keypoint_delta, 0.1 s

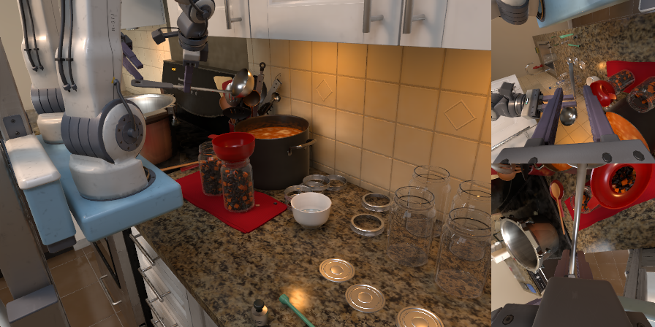R -175 202 999, -28 83 49, 5 52 -85, 11. L -307 157 1020, 59 55 -59, -28 83 49, 34. Camera 600, -3 41 91, 100 8 0

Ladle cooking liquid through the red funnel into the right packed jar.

R500500500501505491500494509 L513512487500497497498504502
